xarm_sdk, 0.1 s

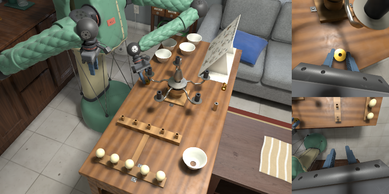R 468 -579 352, 0 0 -100, 34 -94 0, 32. L 521 -197 20, 60 -22 -77, -34 -94 0, 35. Camera 1131 -1228 1101, -36 60 -72, 85 52 1
right.set_servo_cartesian([467.8, -578.6, 351.7, -179.9, 0.1, 20.1])
right.set_gripper_position(248)
left.set_servo_cartesian([521.5, -197.2, 20.3, 179.9, -39.8, -20.1])
left.set_gripper_position(271)

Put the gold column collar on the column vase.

right.set_servo_cartesian([467.8, -578.4, 351.7, -179.9, 0.0, 20.1])
left.set_servo_cartesian([517.6, -195.8, 25.3, 179.9, -39.8, -20.1])
left.set_gripper_position(0)
